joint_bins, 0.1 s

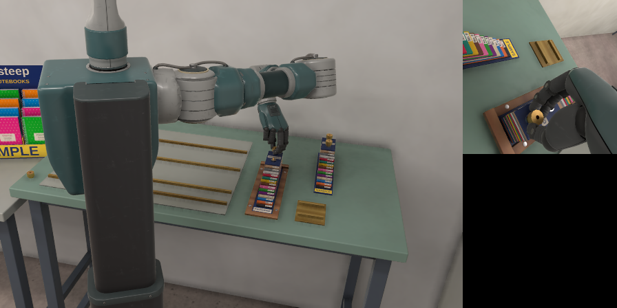R joints 83 74 -102 84 -89 108 2, 374 -486 82, 0 1 -100, -99 -14 0, 13, tips 15 33 124, 24 61 125, 6 60 125, -10 43 56, -22 41 51. Torso joints 741. Base. Camera -854 7 768, 84 -24 -48, -25 -97 4

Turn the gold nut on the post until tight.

124 129 133 116 147 124 155 0 128 128 128 128 128 128 128 128 128 128 128 128 128 128 128 128 128 128 128
